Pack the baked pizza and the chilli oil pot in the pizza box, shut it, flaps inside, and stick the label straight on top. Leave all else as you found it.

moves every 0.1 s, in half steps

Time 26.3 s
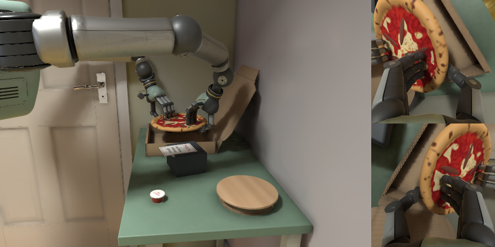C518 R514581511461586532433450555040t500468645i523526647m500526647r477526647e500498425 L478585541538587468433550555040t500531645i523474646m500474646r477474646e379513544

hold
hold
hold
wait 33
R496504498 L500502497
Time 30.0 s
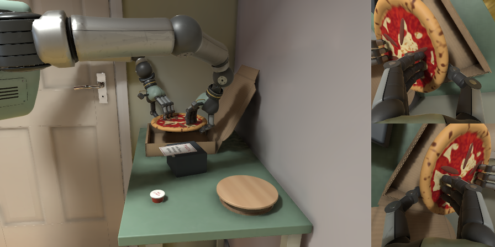C518 R514581511461586532433450555040t500468645i523526647m500526647r477526647e500498425 L478585541538587468433550555040t500531645i523474646m500474646r477474646e379513544

R497512497 L503512497501502499500
R497524497500502500500 L504524499501504499500
R497530497500504500500 L504530499500504500500
R497530497 L501530499
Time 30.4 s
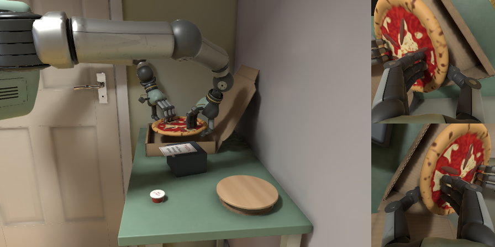C518 R514586511462587532434450556040t500468645i523526647m500526647r477526647e500501425 L479590541538587467434550556040t500531645i523474646m500474646r477474646e382515542

R496528498 L500528497
R494528500 L497526497
R494526500 L497524497
R494524500 L497524497
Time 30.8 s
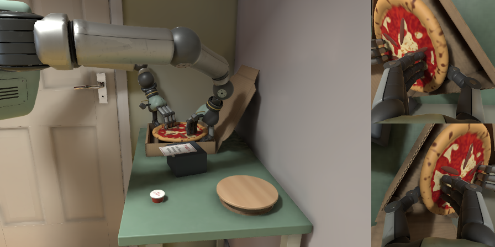C518 R515592511462586533435450557040t500468645i523526647m500526647r477526647e499505426 L480596541538587467434550556040t500531645i523474646m500474646r477474646e383518540

R496522498 L499522496
R496516498 L499516496
R494510500 L497508497
L496502496
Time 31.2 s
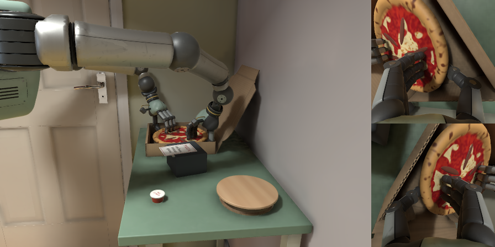C518 R515598511462586533435450557040t500468645i523526647m500526647r477526647e499508427 L480601542538587467434550556040t500531645i523474646m500474646r477474646e384520539

hold
hold
hold
R494496500497500497500 L497500494503502503500
